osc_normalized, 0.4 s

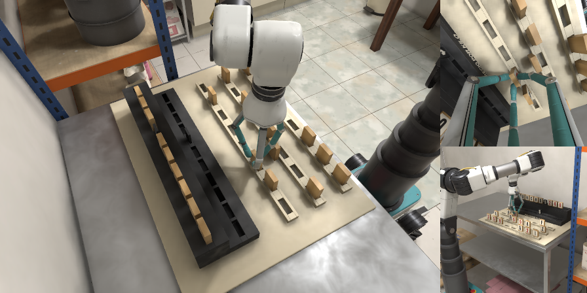R 526 -101 884, 7 0 -100, -48 87 -3, 18, tips 0 -15 199, 13 8 200, -14 8 199. Base. Camera 749 209 1457, -23 -53 -81, -89 46 -5

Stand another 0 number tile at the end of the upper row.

[0.012, -0.001, 0.000, 0.000, 0.000, 0.000, 0.89, 0.000, 0.034, 0.002, 0.020, 0.010, -0.003, 0.030, -0.016, 0.001, 0.000, 0.000, 0.000]
